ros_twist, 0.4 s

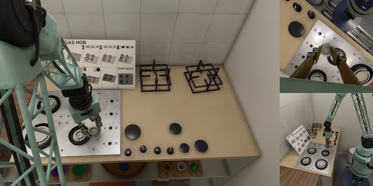R 517 -10 87, 0 -4 -100, -51 86 -3, 47. Camera 30 -201 1005, 61 -4 -79, -3 -100 3

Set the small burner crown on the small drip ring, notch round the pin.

twist: {linear: {x: 0.018, y: 0.171, z: -0.039}, angular: {x: 0.01, y: 0.00, z: 0.13}}
gripper: {position: 0.042}
